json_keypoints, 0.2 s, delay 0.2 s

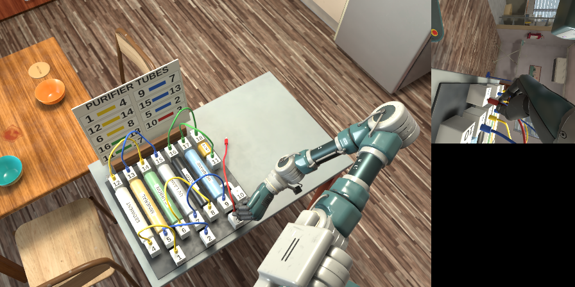R 299 -225 894, 74 32 -59, -37 93 3, 0, tips 14 35 125, 17 54 126, 7 44 70, -10 41 62, -22 40 56. Base. Camera 132 190 2092, 25 -43 -87, -87 -49 -1
{"arm": {"points": [209.9, -263.3, 964.5, 302.7, -234.5, 893.4, 295.3, -215.9, 894.1], "thumb": [14.5, 35.4, 124.7], "index": [16.6, 53.9, 126.3], "middle": [6.7, 44.1, 69.9], "ring": [-10.0, 40.9, 62.2], "little": [-21.6, 39.7, 55.8]}, "base": [0.0, 0.0, 0.000]}

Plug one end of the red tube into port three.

{"arm": {"points": [206.0, -263.4, 948.2, 300.0, -235.2, 878.4, 292.7, -216.6, 878.9], "thumb": [16.2, 47.4, 121.5], "index": [18.6, 42.1, 122.4], "middle": [6.7, 43.9, 69.4], "ring": [-10.3, 41.0, 62.0], "little": [-20.9, 39.7, 56.3]}, "base": [0.1, -0.1, 0.000]}
